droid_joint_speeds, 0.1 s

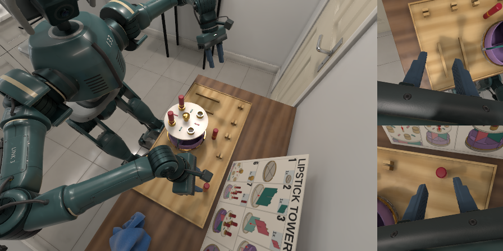R joints 95 44 -95 97 -102 65 34, 571 -170 117, 42 17 -89, 37 -93 0, 42. L joints 98 76 -79 122 -88 79 21, 437 281 212, 42 -21 -88, -45 -89 0, 42. Torso joints 321. Base. Camera 598 -297 701, -23 45 -86, 89 45 0

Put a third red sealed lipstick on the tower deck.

[-0.10, -0.08, -0.02, -0.16, -0.05, -0.10, -0.06, 0.62, 0.00, -0.01, 0.00, -0.01, 0.00, 0.00, 0.00, 0.62, 0.000, 0.000, 0.000, 0.00]
